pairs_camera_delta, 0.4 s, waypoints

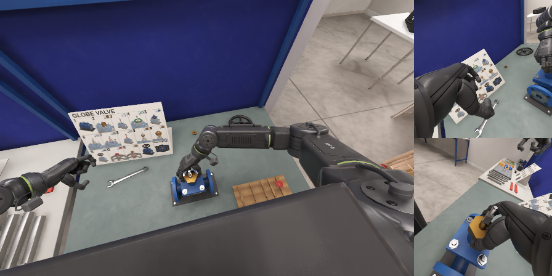R -64 159 621, 10 77 63, -97 21 -10, 51, tips 12 8 105, 20 71 105, 5 71 106, -8 34 55, -18 33 50. L -364 115 489, 39 41 83, -11 91 -40, 25, tips 13 -13 90, 13 -66 91, 6 -36 62, -8 -33 56, -18 -33 50. Base. Head -13 58. Camera 797, 0 -53 -85

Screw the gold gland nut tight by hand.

R: position x=-2 y=-2 z=-3 rotation rx=-0.7 ry=-9.9 rz=-15.1 grip=-5 thumb thumb_x=+0 thumb_y=+4 thumb_z=+0 index index_x=-1 index_y=-3 index_z=+0 middle middle_x=+0 middle_y=-4 middle_z=+0 ring ring_x=+0 ring_y=+0 ring_z=+0 little little_x=+0 little_y=+0 little_z=+0 | L: position x=+0 y=+0 z=+0 grip=+1 thumb thumb_x=+0 thumb_y=+0 thumb_z=+0 index index_x=+0 index_y=+0 index_z=+0 middle middle_x=+0 middle_y=+0 middle_z=+0 ring ring_x=+0 ring_y=+0 ring_z=+0 little little_x=-1 little_y=+0 little_z=-1 | base forward=+0 left=+0 turn_left=+0.0 | head pan=+0.1 tilt=+0.0
